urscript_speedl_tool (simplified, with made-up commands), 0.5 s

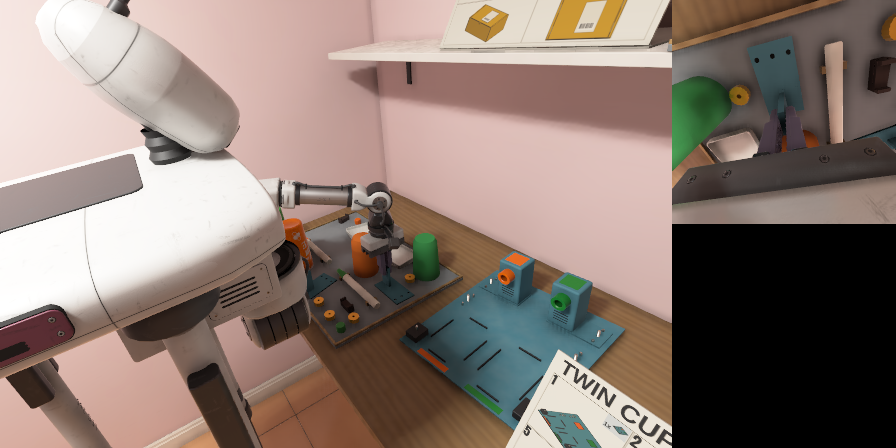R 44 642 880, 0 100 0, -87 0 -49, 8. Base. Camera 1508, -7 48 88, 99 15 0

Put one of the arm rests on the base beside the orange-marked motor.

speedl(in_tool([0.019, -0.008, -0.057, 0.00, 0.00, 0.21]), a=5)
rq_move(255)
set_base([0.000, 0.000, 0.000])
